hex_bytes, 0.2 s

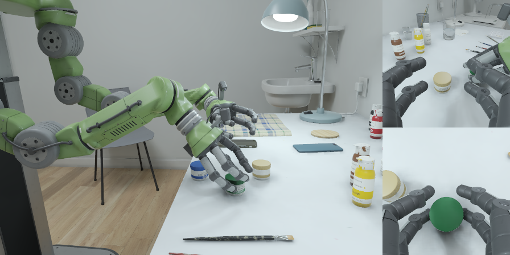R 95 268 564, 65 72 -25, -36 0 -93, 27, tips 18 -22 147, 18 21 147, -18 26 147, -18 -26 148. L 125 195 709, 37 21 -90, -92 0 -38, 53, tips 19 34 147, 18 -34 147, -18 -34 147, -18 34 147. Camera 309, -1 26 97, 100 5 0

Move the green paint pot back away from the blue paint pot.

81B8037E5800800800C408008008008008008008007F17FE80080C7FB800800800800800800958800800800800800800800800800800800800
